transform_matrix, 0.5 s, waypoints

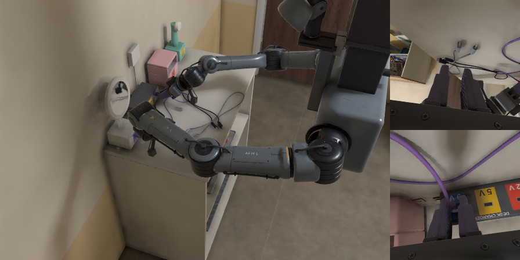R 741 -190 44, 73 0 -68, 1 100 0, 16. L 569 44 100, -31 -68 -66, 91 -41 0, 22. Base. Camera 103 1122 1345, 24 -65 -73, -94 -34 -1
right matrix: -0.685 0.006 0.729 0.741 0.006 1.000 -0.003 -0.190 -0.729 0.002 -0.685 0.044; gripper: 0.016
left matrix: 0.271 0.912 -0.307 0.569 0.607 -0.410 -0.681 0.044 -0.747 -0.002 -0.665 0.100; gripper: 0.022
base: 0.000 0.000 0.000

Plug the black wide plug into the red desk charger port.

right matrix: -0.680 -0.097 0.727 0.693 -0.064 0.995 0.073 -0.183 -0.730 0.003 -0.683 0.079; gripper: 0.027
left matrix: 0.272 0.912 -0.307 0.557 0.607 -0.410 -0.681 0.065 -0.747 -0.001 -0.665 0.109
